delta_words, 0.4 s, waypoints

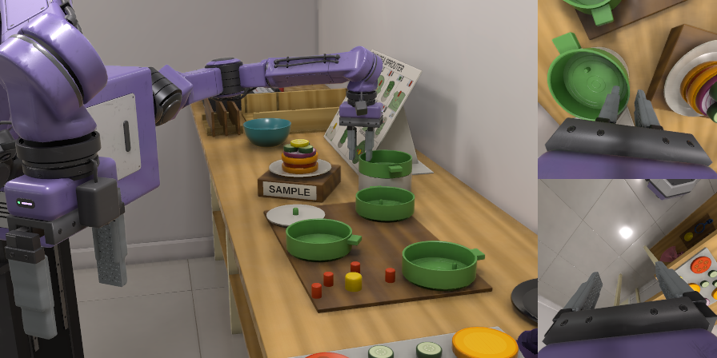R -185 294 574, 0 100 0, 40 0 92, 94. L 204 457 1578, 0 100 0, -95 0 31, 29. Base. Camera 543, -1 31 95, 100 3 0

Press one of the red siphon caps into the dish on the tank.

R down 1 away 1 L up 30 near 60 cw 1 B500500500
